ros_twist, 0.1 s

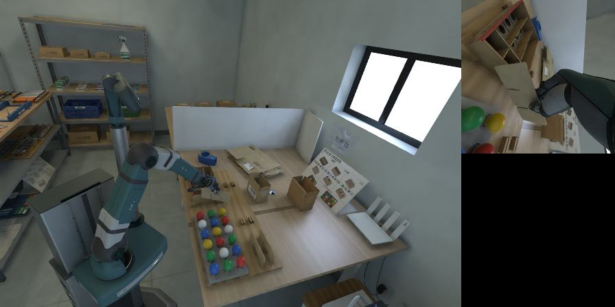R 118 586 928, 44 29 -85, -49 87 4, 0, tips 16 39 124, 24 53 125, 7 52 125. Base. Camera 639 -234 1761, -43 75 -51, 83 54 10

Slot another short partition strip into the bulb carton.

twist: {linear: {x: 0.000, y: 0.000, z: 0.000}, angular: {x: 0.00, y: 0.00, z: 0.00}}
gripper: {position: 0.000}
thumb: {thumb_x: 0.000, thumb_y: 0.000, thumb_z: 0.000}
index: {index_x: 0.000, index_y: 0.000, index_z: 0.000}
middle: {middle_x: 0.000, middle_y: 0.000, middle_z: 0.000}
cmd_vel: {linear: {x: 0.145, y: 0.003}, angular: {z: 0.45}}
